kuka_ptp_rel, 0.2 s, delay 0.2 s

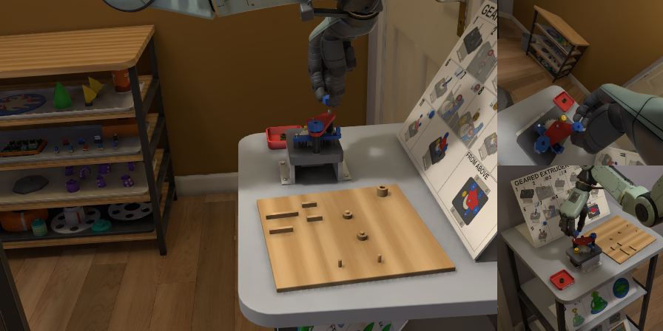R joints 21 23 72 36 -105 -102, 570 -71 144, 0 0 -100, 5 100 0, 17, tips 20 38 148, 30 74 149, 8 73 150, -13 51 67. Torso joints 825. Camera 193 -927 483, 22 86 -45, 96 -28 -7

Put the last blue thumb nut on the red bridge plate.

PTP_REL {A1 -0.08, A2 0.10, A3 -0.53, A4 0.01, A5 0.12, A6 -0.47}
GRIP(1.9)
